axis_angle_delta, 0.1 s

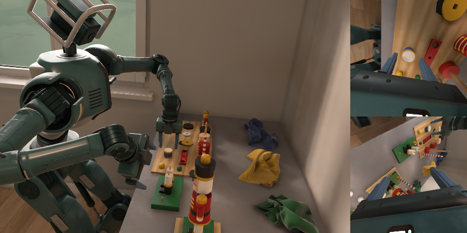R 356 -284 979, 26 63 -73, 10 73 67, 110. L 367 170 798, 0 0 -100, 100 -1 0, 58. Base. Camera 500 -1062 1501, -8 91 -41, 99 11 5

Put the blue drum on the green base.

left position: 0.0 -0.2 -2.2; rotation: 0.49 0.85 0.21 0.1
base: 0.0 0.0 0.0
